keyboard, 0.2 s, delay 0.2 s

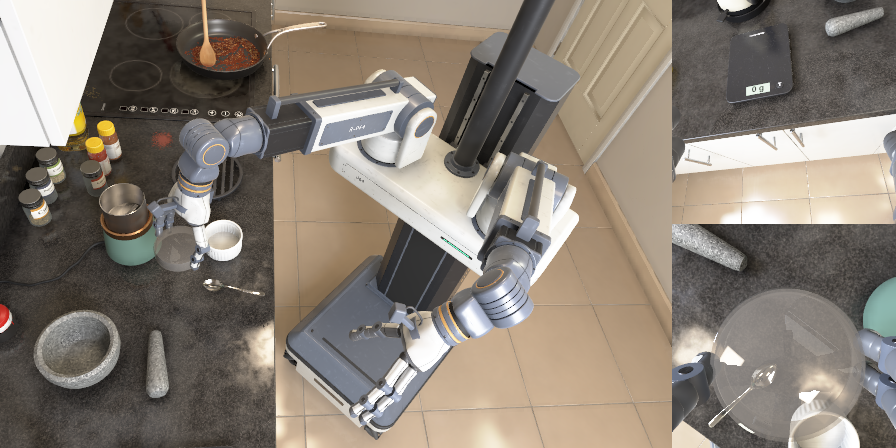R -188 869 591, -21 95 -22, -70 1 72, 86, tips 0 -50 146, 12 52 147, -12 54 147. L 145 759 311, -70 68 -20, 1 29 96, 126, tips 0 75 145, 12 -74 147, -12 -74 147. Camera 1033, 11 78 61, 99 -14 0

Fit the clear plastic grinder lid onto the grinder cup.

R> a35 r10 w28 e3 x15
